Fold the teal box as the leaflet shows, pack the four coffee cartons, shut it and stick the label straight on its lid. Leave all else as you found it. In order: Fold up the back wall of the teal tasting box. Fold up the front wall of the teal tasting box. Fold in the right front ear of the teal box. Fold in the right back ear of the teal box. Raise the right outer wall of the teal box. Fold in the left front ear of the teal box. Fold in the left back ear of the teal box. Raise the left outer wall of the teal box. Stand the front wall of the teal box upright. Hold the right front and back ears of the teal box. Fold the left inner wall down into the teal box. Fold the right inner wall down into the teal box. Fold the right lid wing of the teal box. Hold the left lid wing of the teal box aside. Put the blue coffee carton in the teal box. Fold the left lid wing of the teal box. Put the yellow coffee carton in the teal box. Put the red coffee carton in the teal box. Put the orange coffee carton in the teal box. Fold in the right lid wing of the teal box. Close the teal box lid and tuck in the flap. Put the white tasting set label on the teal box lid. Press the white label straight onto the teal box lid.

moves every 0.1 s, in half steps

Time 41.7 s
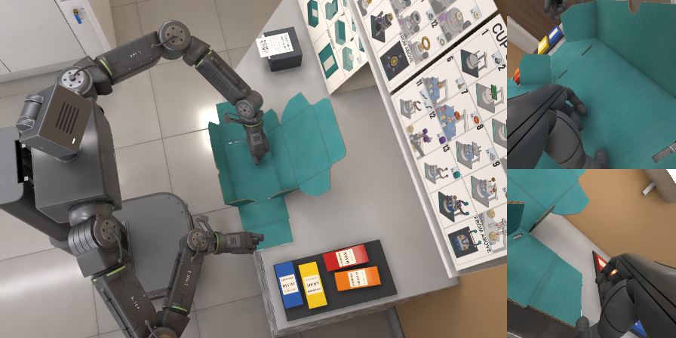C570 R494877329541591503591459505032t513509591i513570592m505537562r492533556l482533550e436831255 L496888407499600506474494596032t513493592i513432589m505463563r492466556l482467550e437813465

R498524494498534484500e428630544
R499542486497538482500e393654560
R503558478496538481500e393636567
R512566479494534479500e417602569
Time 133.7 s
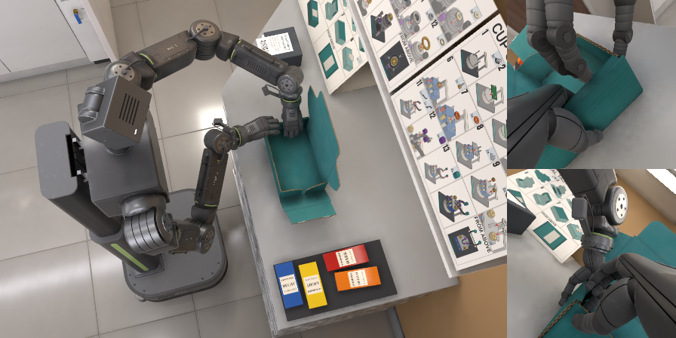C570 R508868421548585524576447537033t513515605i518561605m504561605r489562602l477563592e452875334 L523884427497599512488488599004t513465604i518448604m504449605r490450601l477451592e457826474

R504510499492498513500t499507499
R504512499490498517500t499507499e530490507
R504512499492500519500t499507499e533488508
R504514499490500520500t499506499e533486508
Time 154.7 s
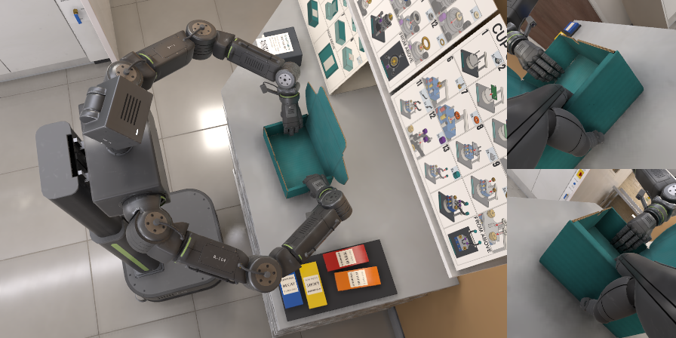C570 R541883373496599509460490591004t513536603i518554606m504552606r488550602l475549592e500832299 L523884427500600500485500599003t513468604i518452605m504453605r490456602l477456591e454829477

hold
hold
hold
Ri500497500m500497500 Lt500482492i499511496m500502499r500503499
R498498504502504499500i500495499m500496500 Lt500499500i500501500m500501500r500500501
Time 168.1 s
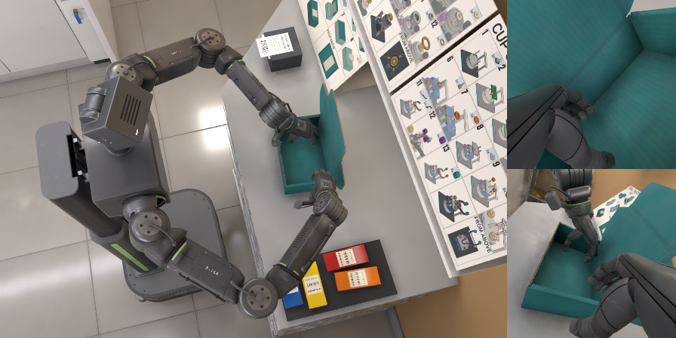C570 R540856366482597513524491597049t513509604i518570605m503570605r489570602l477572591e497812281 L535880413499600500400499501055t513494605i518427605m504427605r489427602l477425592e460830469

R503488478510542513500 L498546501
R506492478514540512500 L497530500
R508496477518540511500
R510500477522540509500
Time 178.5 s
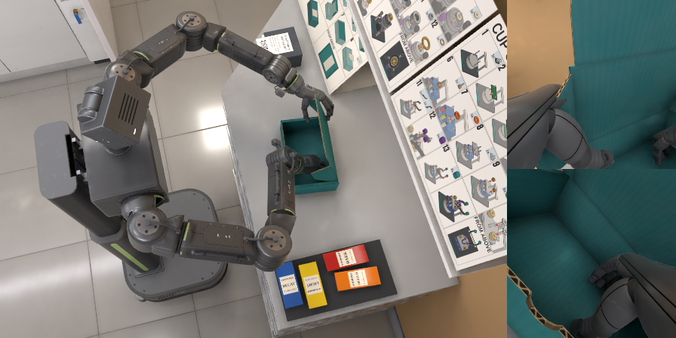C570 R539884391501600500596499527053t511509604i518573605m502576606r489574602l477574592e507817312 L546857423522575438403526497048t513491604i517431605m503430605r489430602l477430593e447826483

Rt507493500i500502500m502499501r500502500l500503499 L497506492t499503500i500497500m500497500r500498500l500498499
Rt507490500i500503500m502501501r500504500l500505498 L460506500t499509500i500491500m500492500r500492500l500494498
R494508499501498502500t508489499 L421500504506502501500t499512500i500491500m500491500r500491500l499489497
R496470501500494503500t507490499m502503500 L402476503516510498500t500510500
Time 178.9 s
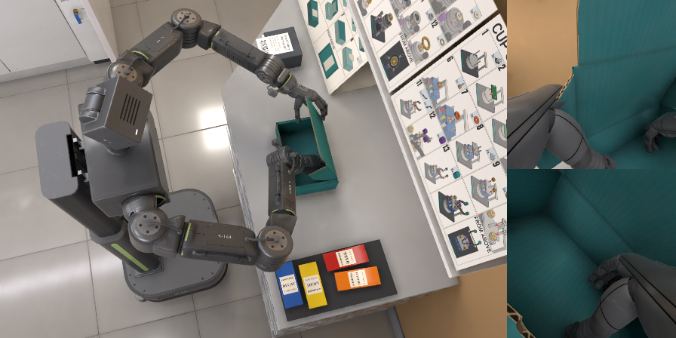C570 R539884391501600500596499528061t517500604i518576605m504572605r489577602l477576591e507817312 L539857424522576439403526498066t512501604i517422605m503422605r489422602l477425592e443827486

R497426500498492501500t505494499m501507501e506456488 L404452499527516500500t500506500e448456541
R486394495500496500500t496501500m500504500e506438481 L424456505532510506500e464454532
R465390486500504500500t494504500m499501499e506424481 L439474515531496512500l500498499e476462521
R441402474501514502500e504416482 L452494526529482516500t500498500
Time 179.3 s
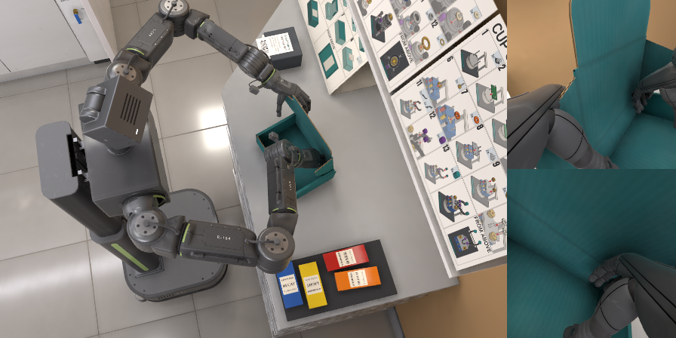C570 R536868390501600500596499529064t514500604i518576605m504578605r489578602l477576591e508809309 L526851426517586453403522505072t512505604i517421605m503421605r489420602l477422590e434820492

R430418460501520502500t497502500m499499499e498424477 L461506532528474517500t500497500
R449446428m499499500e488448447 L476516528520470520500t500497500
R481474397498508501500e476472408 L490526517511468524500t500497499
R505492374 L507532502502466526500
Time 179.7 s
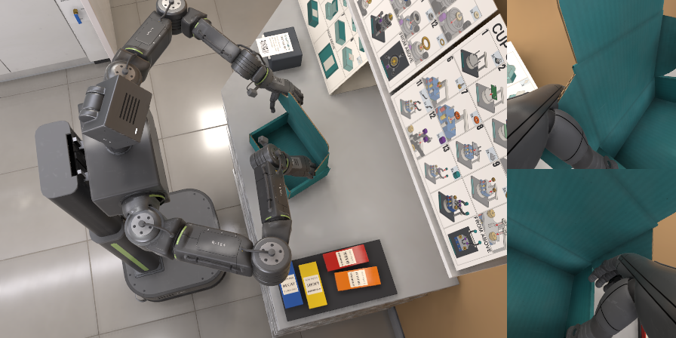C570 R528859381501600501598499521063t513501604i518576605m503577605r489578602l477577591e506798300 L521854431515592464401512491068t513502604i517421605m503421605r489420602l477422591e433819493

R514498365 L514536492496466525500t500498500
R513502363 L511528492496476518500
R511502367500498500500
R507504370
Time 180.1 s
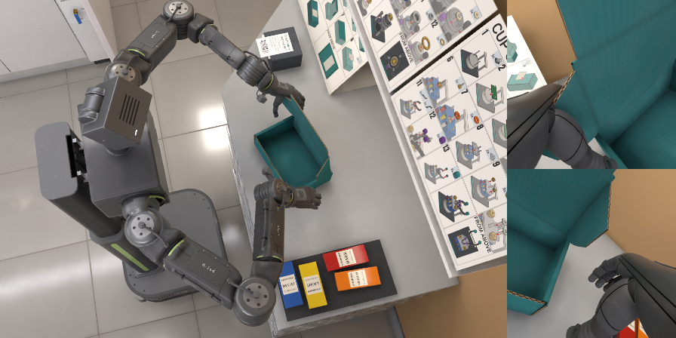C570 R531859354501600501598499522063t513501604i518576605m503577605r489578602l477577591e496799278 L523858430509593464403500475067t513500604i517421605m503421605r489420602l477422590e438821490

R506506371e412502396
R505506369498498501500
R505508369
R499512371
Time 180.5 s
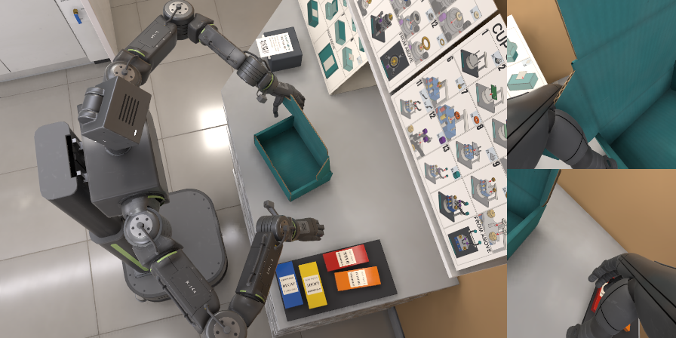C570 R532860332500600501597500523063t513501604i518576605m503577605r489578602l477577591e480800260 L523858430509593464403500475067t513500604i517421605m503421605r489420602l477422590e439821490

R491520377
R473534383
R457546390 Lt500500501
R447552395500498500500
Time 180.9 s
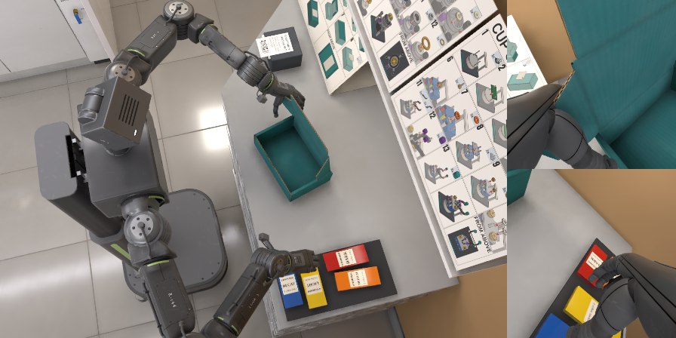C570 R527867311500600500597500523063t513501604i518576605m503577605r489578602l477577591e461803249 L523858430509593464403500475067t513500605i517421605m503421605r489420602l477422590e439821490

R447552402
R463536433
R480518467
R494504492 Lt500500499
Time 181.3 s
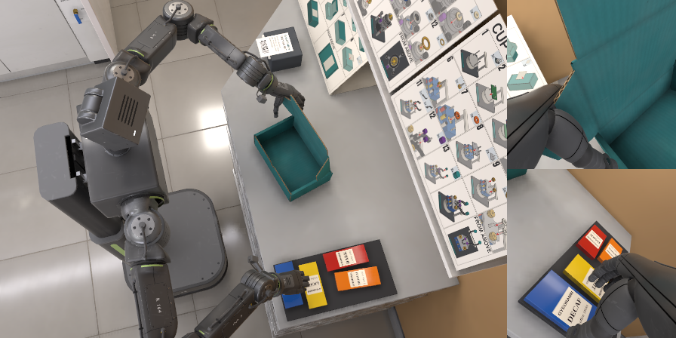C570 R521873300500600501597500524063t513501604i518576605m503577605r489578602l477577591e447804245 L523858430509593464403500475067t513500605i517421605m503421605r489420602l477421590e439821490

hold
hold
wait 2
R500498503
R501498504
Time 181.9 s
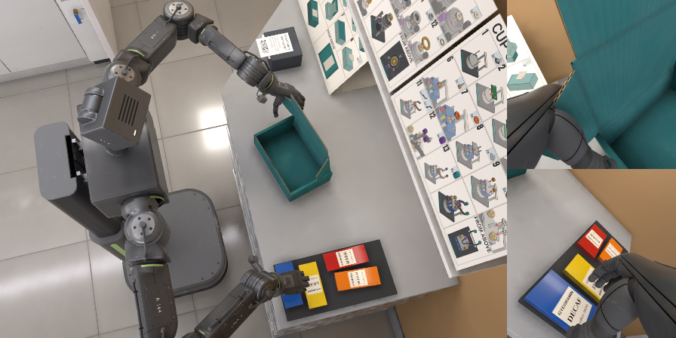C570 R521872300500600501597500524063t513501604i518576605m503577605r489578602l477577591e447804245 L523858430509593464403500475067t513500604i517421605m503421605r489420602l477421590e439821490

hold
Lt499500500
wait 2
R497522502 L506500505
R496546501 L514494509
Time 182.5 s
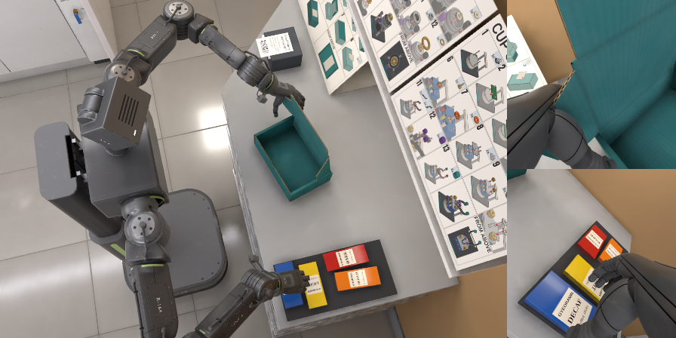C570 R522873300500600501597500524063t513501604i518576605m503577605r489578602l477577591e447804245 L523858430509593464403500475067t512501604i517421605m503421605r489420602l477421590e439821490

R496556501 L522488513t500500501
R496550501 L521484514
R497532500 L509482528t501500500
R496514501 L491484542t501499500
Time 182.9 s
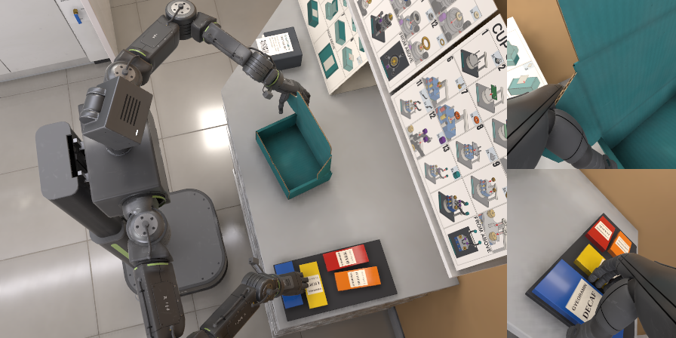C570 R522882300500600501597500524062t513501604i518576605m503577605r489578602l477577591e451805246 L527856433509593464403500476068t512501605i517421605m503421605r489420602l477421590e440820489

L479486556
L473490558
L467492560
L460496560
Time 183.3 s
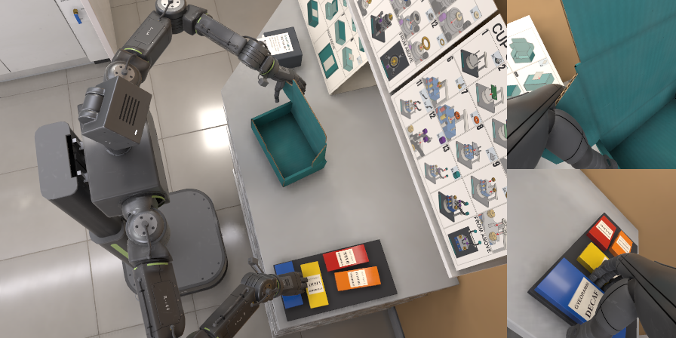C570 R521883300500600501597500524063t513501604i518576605m503577605r489578602l477577591e451805246 L523854443509593464403500475067t513501605i517421605m503421605r489420602l477421590e432817493

L454496562
L453496558
L466496541
hold
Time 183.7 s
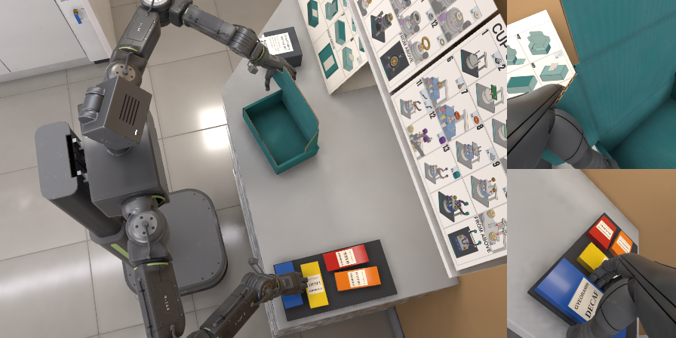C570 R521883301500600501597500524062t513501604i518576605m503577605r489578602l477577591e451805246 L516854452509593464403500475067t513501605i517421605m503421605r489420602l477421590e422814497

hold
hold
hold
hold
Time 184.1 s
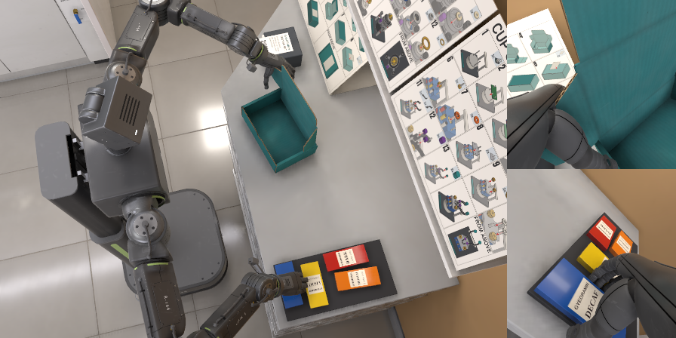C570 R521883301500600501597500524062t513501604i518576605m503577605r489578602l477577591e451805246 L516854453509593464403500475067t513501605i517421605m503421605r489420602l477421590e421814497

hold
L497498502
L495498504
R497500500 Lt500499499
hold
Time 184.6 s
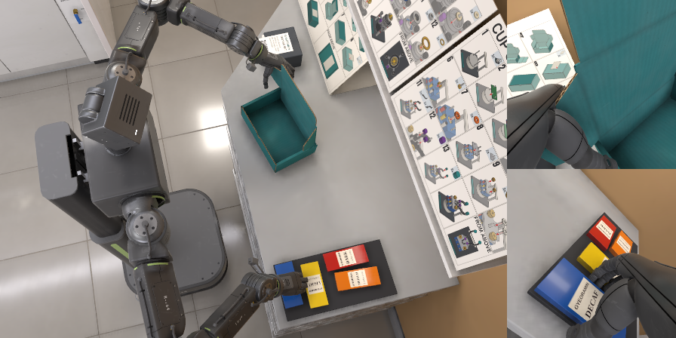C570 R521883300500600501597500524062t513501604i518576605m503577605r489578602l477577591e451805246 L515854453509593464403500475067t513500605i517421605m503421605r489420602l477421590e421814497

R496498498
hold
hold
Rt500508500i500494500m500494500r500495500l499495501 L506500485500502500500t500500501
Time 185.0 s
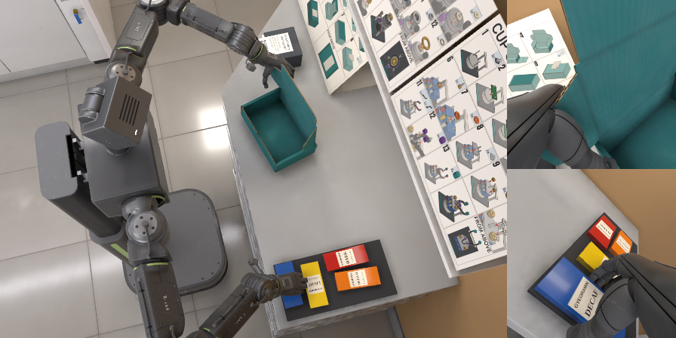C570 R521883300500600501597500524062t513501604i518576605m503577605r489577602l477577591e451805246 L515853453509593464403500475066t513500604i517421605m503421605r489420602l477421590e421814497

Rt500513500i500488500m500489500r500489500l499489501 L516502471500506500500t500501501
Rt500504500i500496500m500495500r500493500l500496500 L523502460500508500500e540506490
R500494500t500506500i499498500m500501500r500495500l500498499 L526502458500510500500
R498470501t501513500i499496500m500501500r500499500 L525502456500510500500
